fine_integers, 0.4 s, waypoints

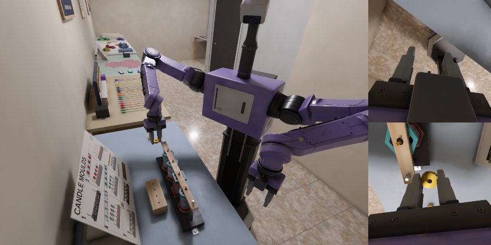R 409 -235 164, 0 -1 -100, 93 -36 0, 28. L 399 279 188, 0 0 -100, -3 -100 0, 51. Base. Camera 872 341 718, -65 -55 -52, -66 75 3
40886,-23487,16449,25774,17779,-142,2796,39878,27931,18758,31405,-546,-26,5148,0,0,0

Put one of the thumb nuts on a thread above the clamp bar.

46645,-7274,17530,25842,17856,7,0,39884,27952,18744,31387,-546,-28,5148,-11,1,3
